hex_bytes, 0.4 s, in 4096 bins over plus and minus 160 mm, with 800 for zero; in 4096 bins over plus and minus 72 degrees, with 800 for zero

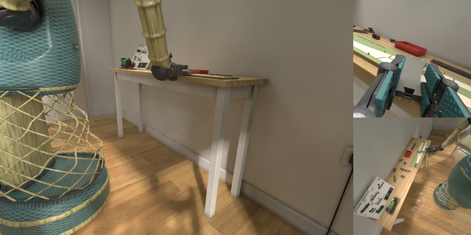R 29 23 946, 39 0 92, 92 0 -39, 32. Base. Camera 855, 1 29 96, 100 -4 0

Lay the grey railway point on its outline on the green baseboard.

9577FF7FD8297FF86DFFB800800800
